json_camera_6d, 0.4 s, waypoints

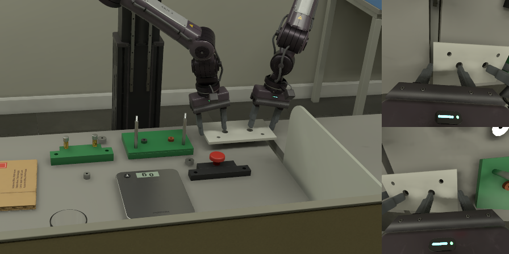R 65 3 1906, 11 86 50, -96 22 -17, 61. L 217 -7 1949, -25 88 40, -93 -11 -34, 61. Base. Camera 917, 7 -89 -46
{"right": {"position": [0.065, 0.003, 1.906], "rotation": [0.256, 0.460, -0.850, -0.960, 0.224, -0.167], "gripper": 0.061}, "left": {"position": [0.217, -0.007, 1.949], "rotation": [0.258, 0.464, -0.848, -0.933, -0.107, -0.343], "gripper": 0.061}, "base": [0.000, 0.000, 0.000]}

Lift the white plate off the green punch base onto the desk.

{"right": {"position": [0.069, 0.024, 1.920], "rotation": [0.254, 0.457, -0.852, -0.958, 0.241, -0.156], "gripper": 0.060}, "left": {"position": [0.209, 0.015, 1.958], "rotation": [0.255, 0.460, -0.850, -0.930, -0.126, -0.347], "gripper": 0.060}, "base": [0.000, 0.000, 0.000]}
